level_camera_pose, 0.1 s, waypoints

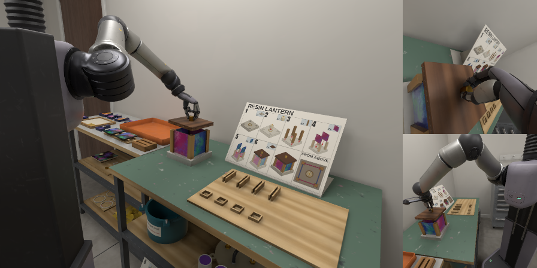R -39 237 990, 2 100 -3, 100 -3 -9, 13, tips 11 30 105, 19 53 106, 2 57 108, -9 34 56. Base. Camera 438, 1 31 95, 100 -4 0
R490559497502600497600497491013t500500500i500500500m500500500r500500500 B500500500

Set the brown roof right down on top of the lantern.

R489564499502600497600497492000t501515494i499496499m501491497r500499500
